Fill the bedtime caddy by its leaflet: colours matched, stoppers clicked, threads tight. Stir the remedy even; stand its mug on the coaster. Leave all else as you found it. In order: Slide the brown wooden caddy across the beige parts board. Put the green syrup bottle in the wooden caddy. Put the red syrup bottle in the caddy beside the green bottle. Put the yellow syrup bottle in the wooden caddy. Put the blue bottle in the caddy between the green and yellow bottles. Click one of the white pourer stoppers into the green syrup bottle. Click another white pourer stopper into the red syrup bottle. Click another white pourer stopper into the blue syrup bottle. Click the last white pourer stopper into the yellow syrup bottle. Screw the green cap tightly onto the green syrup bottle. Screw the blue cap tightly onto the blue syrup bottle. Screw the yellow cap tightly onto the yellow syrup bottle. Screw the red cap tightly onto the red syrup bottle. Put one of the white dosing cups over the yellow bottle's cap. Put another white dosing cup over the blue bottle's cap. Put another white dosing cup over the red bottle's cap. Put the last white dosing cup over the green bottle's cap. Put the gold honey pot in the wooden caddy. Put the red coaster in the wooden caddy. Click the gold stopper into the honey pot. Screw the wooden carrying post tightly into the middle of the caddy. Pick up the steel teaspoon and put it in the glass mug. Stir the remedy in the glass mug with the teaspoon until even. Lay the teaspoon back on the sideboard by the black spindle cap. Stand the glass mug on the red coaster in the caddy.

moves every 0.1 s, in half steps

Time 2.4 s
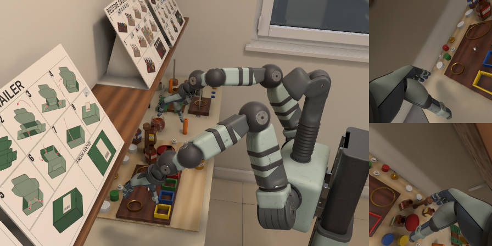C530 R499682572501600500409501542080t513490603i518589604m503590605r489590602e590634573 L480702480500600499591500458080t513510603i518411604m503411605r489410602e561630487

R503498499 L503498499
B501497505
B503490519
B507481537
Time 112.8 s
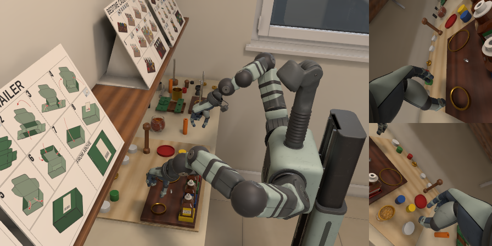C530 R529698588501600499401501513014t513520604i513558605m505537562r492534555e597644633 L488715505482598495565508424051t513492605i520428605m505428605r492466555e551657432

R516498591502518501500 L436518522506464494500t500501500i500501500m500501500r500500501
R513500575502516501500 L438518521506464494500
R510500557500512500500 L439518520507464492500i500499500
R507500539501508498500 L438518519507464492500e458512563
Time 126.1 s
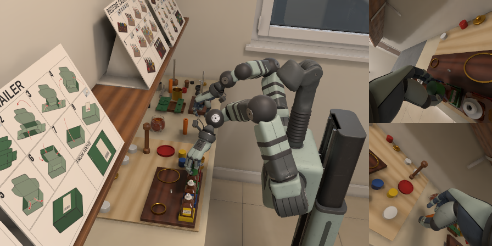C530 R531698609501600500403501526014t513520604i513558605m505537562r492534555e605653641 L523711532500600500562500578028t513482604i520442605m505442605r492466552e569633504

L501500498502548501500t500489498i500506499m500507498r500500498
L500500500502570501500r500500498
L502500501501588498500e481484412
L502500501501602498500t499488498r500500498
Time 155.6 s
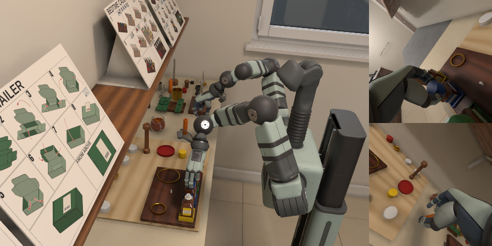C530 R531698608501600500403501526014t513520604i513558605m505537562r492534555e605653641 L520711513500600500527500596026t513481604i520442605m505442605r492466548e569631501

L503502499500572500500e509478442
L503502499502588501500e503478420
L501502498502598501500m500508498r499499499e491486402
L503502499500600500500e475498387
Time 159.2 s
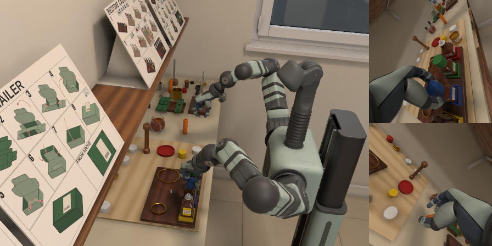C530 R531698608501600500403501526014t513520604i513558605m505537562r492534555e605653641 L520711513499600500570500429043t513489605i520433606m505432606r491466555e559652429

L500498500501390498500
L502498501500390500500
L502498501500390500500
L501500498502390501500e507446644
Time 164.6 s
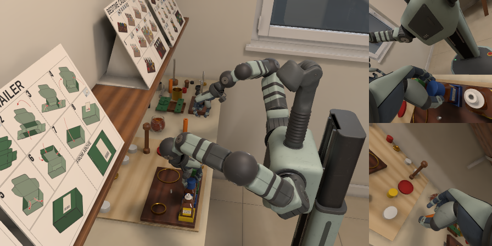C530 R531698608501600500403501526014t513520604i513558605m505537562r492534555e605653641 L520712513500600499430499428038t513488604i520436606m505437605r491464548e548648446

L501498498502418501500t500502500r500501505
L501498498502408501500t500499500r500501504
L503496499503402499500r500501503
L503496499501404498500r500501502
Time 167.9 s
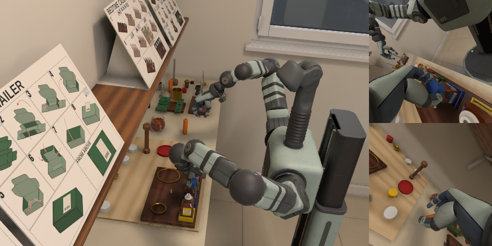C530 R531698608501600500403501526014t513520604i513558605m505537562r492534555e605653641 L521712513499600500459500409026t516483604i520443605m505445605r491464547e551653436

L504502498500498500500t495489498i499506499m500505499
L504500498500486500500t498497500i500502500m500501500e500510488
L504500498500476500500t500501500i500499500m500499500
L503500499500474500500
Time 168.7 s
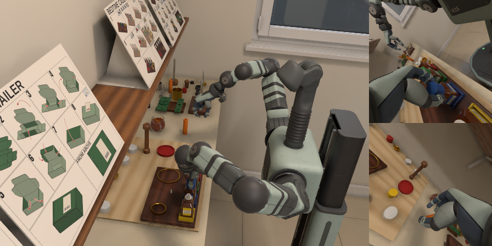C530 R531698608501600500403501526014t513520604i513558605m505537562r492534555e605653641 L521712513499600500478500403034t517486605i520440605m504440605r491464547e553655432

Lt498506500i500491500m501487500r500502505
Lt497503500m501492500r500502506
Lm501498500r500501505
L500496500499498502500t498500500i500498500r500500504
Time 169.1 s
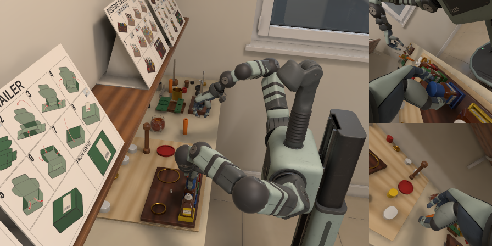C530 R531698608501600500403501526014t513520604i513558605m505537562r492534555e605653641 L521712513499600500478500403046t514491605i520432605m505431605r491466554e553655432

L500484500t499502500i500496500m500498500
L500470504500498500500
L496462514500496500500
L491460527500492500500
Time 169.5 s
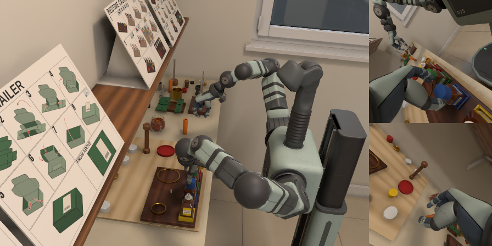C530 R531698608501600500403501526014t513520604i513558605m505537562r492534555e605653641 L520706515498600500480499402051t513492605i520429605m505429605r491466555e554653433

L488472547500490500500
L487490564501490498500
L486506582501490498500
L483516595500488500500
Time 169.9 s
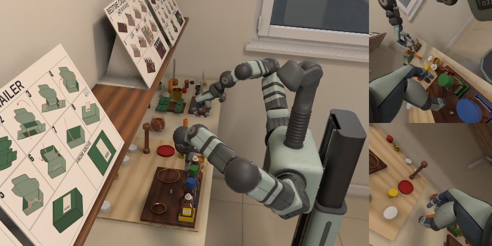C530 R531698608501600500403501526014t513520604i513558605m505537562r492534555e605653641 L516704531500600500488500401051t513492605i520428605m505429605r491466555e548649444

L486524601500488500500e454504580
L492528603502488501500e455510583
L495534602502488501500
L496538600502488501500
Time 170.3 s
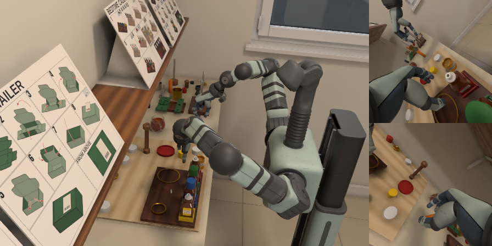C530 R531698608501600500403501526014t513520604i513558605m505537562r492534555e605652641 L515711554500600500497500400051t513492605i520428605m505429605r491466555e539650462

L498540597502486501500
L500542598502486501500
L499542595502488501500
L498540592502488501500
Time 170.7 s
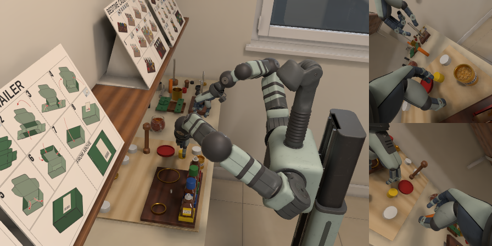C530 R531698609501600500403501526014t513520604i513558605m505537562r492534555e605653641 L514721576500600500507500400051t513492605i520428605m505429605r491466555e535654482

L498536581502488501500
L500528563500490500500
L501518540500494500500
L501510522
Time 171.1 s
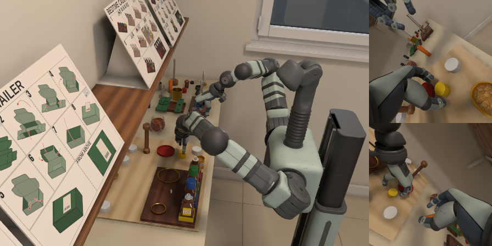C530 R531698609501600500403501526014t513520604i513558605m505537562r492534555e605652641 L514726588501600500513500401051t513492605i520428605m505429605r491466555e536659497

L499504509502498501500
L502500501
hold
hold
hold
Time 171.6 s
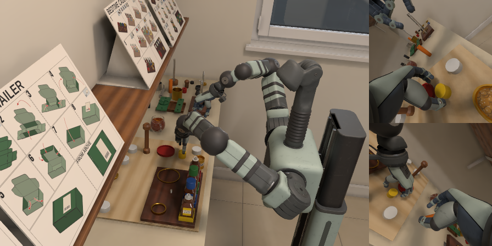C530 R531698608501600500403501526014t513520604i513558605m505537562r492534555e605652641 L514727589501600500513500401051t513492605i520428605m505429605r491466555e536660498

L501506498
L501514498t500498500i500501500m500502500e493516500
L504524498t500495500i500505500m500505500
L502530497
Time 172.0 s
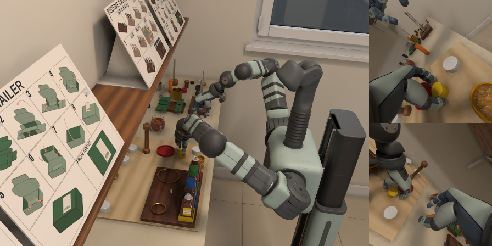C530 R531698609501600500403501526014t513520604i513558605m505537562r492534555e605653641 L514731589501600500513500401045t513490605i520431606m505432605r491466555e534662498

L501524498t500496500i500505500m500505500
L502516497t500496500i500505500m500505500
Lt500496500i500505500m500505500
L501500498t499496500i500506500m500505500
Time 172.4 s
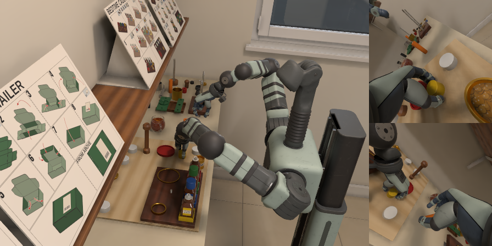C530 R531698608501600500403501526014t513520604i513558605m505537562r492534555e605653641 L514734589501600500513500401035t513485605i520437606m505438605r491466555e534664499

Lt499496500i500506500m500505500
Lt500496500i500506500m500505500
Lt500500499i499506500m500505500
Lt501495499i499503499m500502499
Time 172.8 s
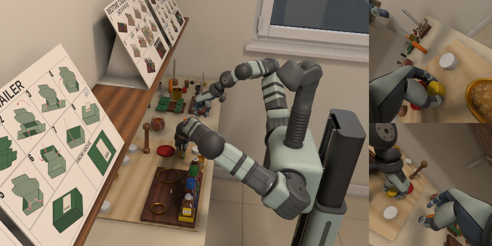C530 R531698609501600500403501526014t513520604i513558605m505537562r492534555e605653641 L514734589501600500513500401029t512485605i520443606m505442606r491466555e534664499

Lt501486497i499505498m500504498r500500498
Lt502478495i499507498m500506497
Lt502479495i499509498m500508497r500500498
Lt502480495i499510498m499510497r500500498
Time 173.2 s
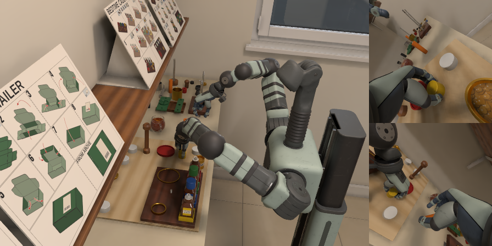C530 R531698608501600500403501526014t513520604i513558605m505537562r492534555e605653641 L514734589501600500513500401027t513481604i520442606m506442605r491466553e534664499

L502496497i499511497r500500498
L502490489502494501500r500500498
L501482482502486501500r500500498
L503474472500476500500t501483496i498508498m500508497r500500498
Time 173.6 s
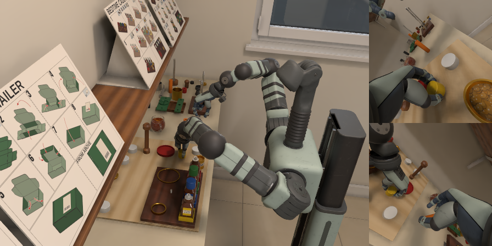C530 R531698608501600500403501526014t513520604i513558605m505537562r492534555e605653641 L514731587500600501520501402026t513482604i521443605m504442605r491466551e534662497

L503468464500468500500t501486497i498507498m501506498r500499498
L500470461500464500500r500499498
L500472458500464500500r500499498
L501474456500464500500r500499498
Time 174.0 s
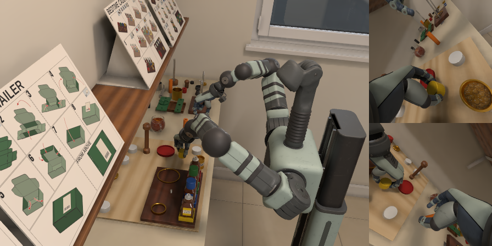C530 R531698608501600500403501526014t513520604i513558605m505537562r492534555e605653641 L514725578500600501546501411027t513482604i520443605m506442605r491465548e536655490

L501474459500462500500
L501474459500462500500e512480484
L501476459498464499500
L500474458501462498500
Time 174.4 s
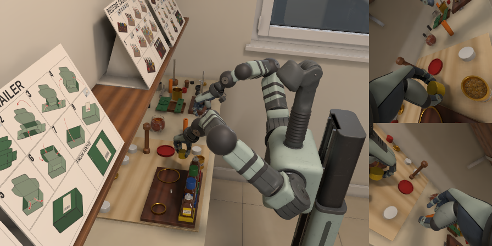C530 R531698609501600500403501526014t513520604i513558605m505537562r492534555e605653641 L513720570500600501569501427027t513482604i520443605m506442605r491464547e539650486

L500474458500462500500
L502474457500462500500
L502476457500464500500
L500478458500464500500
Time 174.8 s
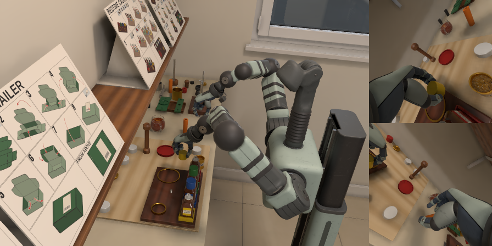C530 R531698608501600500403501526014t513520604i513558605m505537562r492534555e605653641 L513715561499600502586501450027t513482604i520443605m506442605r491464547e543645484

L500478458498462499500
L501476459498462499500
L501476459500464500500
L500478458500464500500e527476505
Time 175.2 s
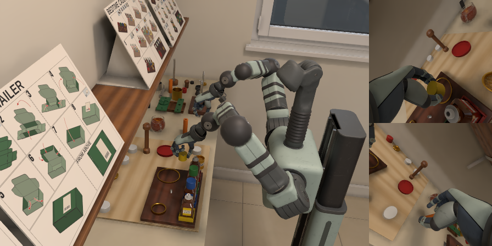C530 R531698609501600500403501526014t513520604i513558605m505537562r492534555e605653641 L513710552499600501597501476027t513482604i520443605m506442605r491464547e548640484

L500478458500462500500e533474508
L501478459500462500500e532476510
L502480457500462500500e536476510
L502482457498464499500e538476511
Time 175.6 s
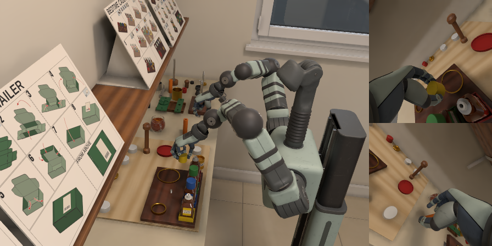C530 R531698609501600500403501526014t513520604i513558605m505537562r492534555e605653641 L513706543499600501600501505027t513482604i520443605m506442605r491464547e556634485

L502482457498464499500e539478512
L502482457500462500500e531484511
L503486455500462500500e529488510
L503488455500464500500e528488512
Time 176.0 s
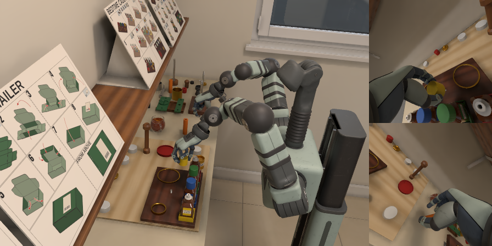C530 R531698608501600500403501526014t513520604i513558605m505537562r492534555e605653641 L513703534499600501595501532027t513482604i520443605m506442605r491464547e563630487

L505490456499464502500e523490512
L506492455500462500500e525490513
L506494455500462500500e523492512
L506494455500464500500e519494511
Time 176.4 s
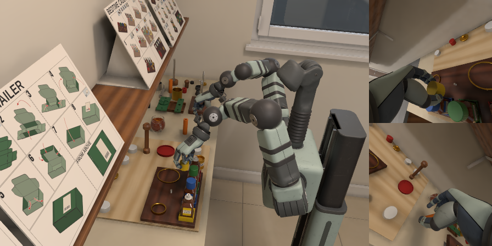C530 R531698608501600500403501526014t513520604i513558605m505537562r492534555e605653641 L514701525498600501582501558027t513482604i520443605m506442605r491464547e569628489

L507496453500464500500e521496512
L509496454500462500500e514498511
L509498454500462500500e505500508
L509500454500464500500e507498511
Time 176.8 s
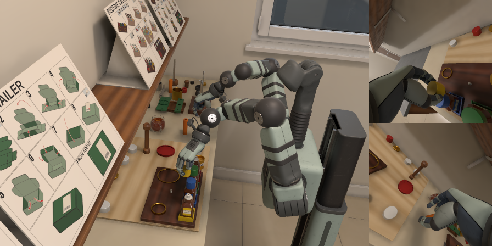C530 R531698609501600500403501526014t513520604i513558605m505537562r492534555e605653641 L515701515498600500562501578027t513482604i520443605m506442605r491464547e572627490

L509502454498464499500e509498512
L509502454500462500500e504500512
L508504456500462500500e507502511
L508506456500462500500e501502510
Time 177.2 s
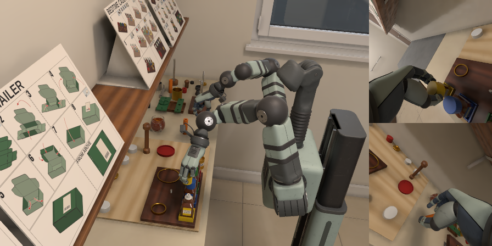C530 R531698608501600500403501526014t513520604i513558605m505537562r492534555e605653641 L516702505498600500538501592027t513482604i520443605m506442605r491464547e574627492

L508506456500462500500e491504504
L508508456500464500500e491504504
L509510458501466498500e496504507
L508508467500472500500t500485497i499506499
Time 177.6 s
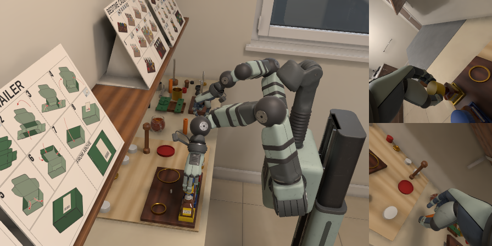C530 R531698608501600500403501526014t513520604i513558605m505537562r492534555e605653641 L518704497499600500512500599027t513482604i520443605m506442605r491464547e573627492

L506506478500480500500
L503502488
L501500494
hold
hold
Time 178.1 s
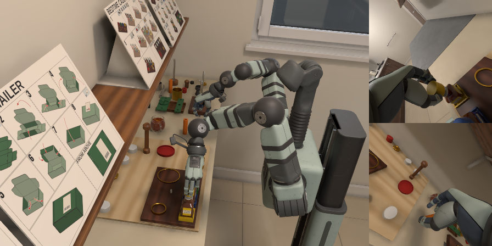C530 R531698608501600500403501526014t513520604i513558605m505537562r492534555e605653641 L518704495499600500506500600027t512482604i520442606m506441605r491464547e572628492

hold
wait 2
L501506498499500502500
L498516499500500504500
L498522499
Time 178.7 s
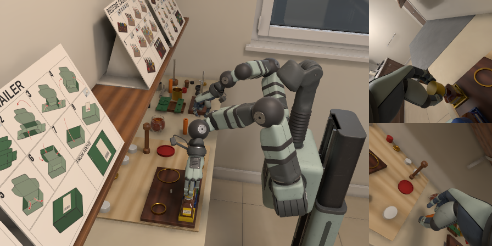C530 R531698609501600500403501526014t513520604i513558605m505537562r492534555e605653641 L518706495497600499506501600027t512482604i520442606m506441605r491464547e571628492

L501524498
L503522499
L503518499
Lt502486497i499507498m499508497
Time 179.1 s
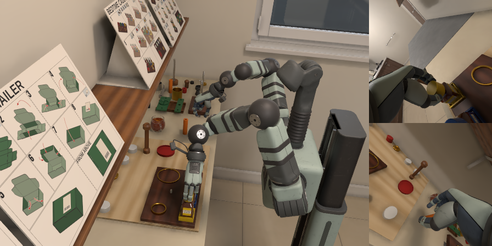C530 R531698608501600500403501526014t513520604i513558605m505537562r492534555e605653641 L518711495497600499506501600027t512482604i520442606m506441605r491464547e568629491

hold
L501502498t502484496i499508498
Lt502482495i499509498m500509497
Lt503480495i499510498
L501502498500512500500t502481495
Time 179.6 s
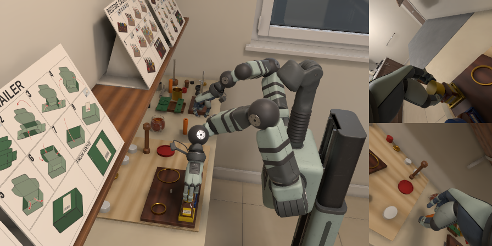C530 R531698609501600500403501526014t513520604i513558605m505537562r492534555e605653641 L518711495497600499507501600026t512481604i521442606m505442605r491464547e568629491

L501502498500526500500t502482495
L501502498500546500500i499509497
L503502499500564500500e517484448
L503502499500582500500e504490412
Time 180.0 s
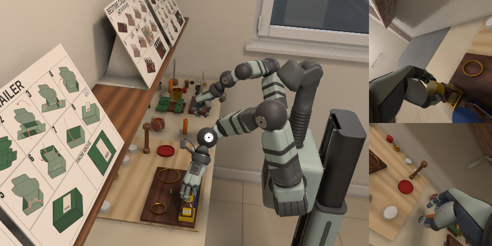C530 R531698609501600500403501526014t513520604i513558605m505537562r492534555e605653641 L517711495496600500544502590026t513481604i521443605m505442605r491464547e571627484

L501502498500596500500e497500384
L501502498500602500500t501483496e493514368
L503502499500606500500e484534351
L504502500500606500500e477560339
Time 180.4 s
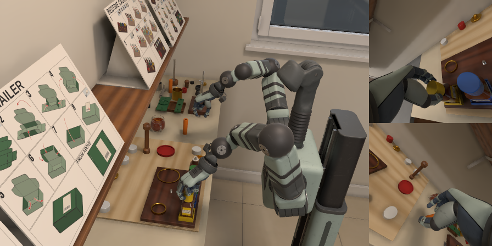C530 R531697608501600500403501526014t513520604i513558605m505537562r492534555e605653641 L517710495498600502594501535026t513481604i521443605m505442605r491464547e570630456

L504502500502604501500e472592336
L503502499501604503500e477618344
L502502497499604502500e488630369
L504502498499606502500
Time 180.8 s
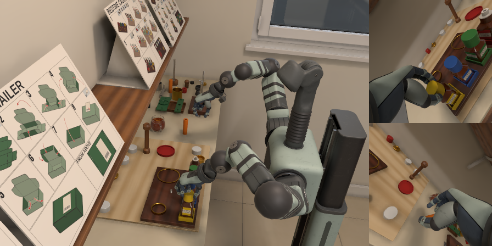C530 R531698608501600500403501526014t513520604i513558605m505537562r492534555e605653641 L518710495499600502592501460026t513481604i521443605m505442605r491464547e565652425

L503500499499606502500
L503500499499606502500
L503502499500604500500
L501502498500604500500
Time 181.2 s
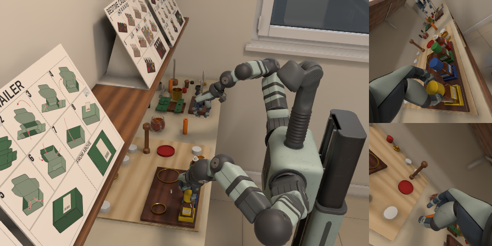C530 R531697608501600500403501526014t513520604i513558605m505537562r492534555e605653641 L518711495501600501536501407026t513481604i521443605m505442605r491464547e566666415

L501502498500604500500
L503502499500602500500
L503502499499602502500
L503502499499602502500
